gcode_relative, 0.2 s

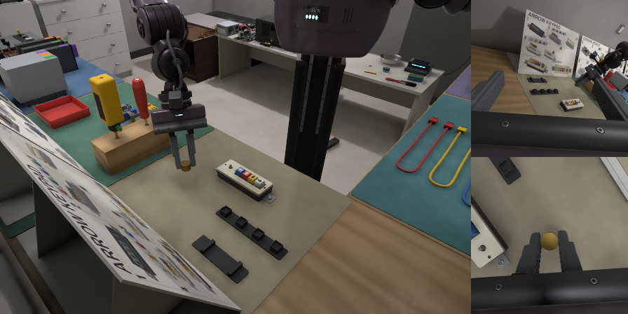R 502 -258 70, 32 19 -93, 52 -85 0, 21. L 528 300 273, 44 -90 -7, -82 -43 39, 110. Camera 1012 -11 501, -77 -20 -60, -25 97 0

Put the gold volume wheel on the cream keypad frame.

T1 G91 G1 X-25.0 Y34.1 Z-0.4 A0.0 B0.0 C0.0 S8.9
T2 G91 G1 X0.1 Y0.3 Z-0.2
